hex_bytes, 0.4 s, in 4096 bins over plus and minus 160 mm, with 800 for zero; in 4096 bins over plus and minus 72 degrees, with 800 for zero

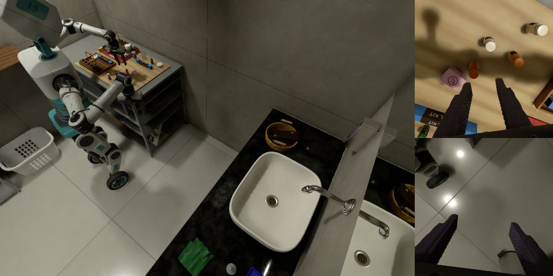R -423 974 906, 0 100 0, 100 0 2, 87. L -686 1060 1544, 0 99 17, -100 -1 4, 40. Base. Camera 2007, 1 80 60, 100 -1 0

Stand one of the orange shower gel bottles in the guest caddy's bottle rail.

80080080080080080053083F7568E780F802851AFD800800800
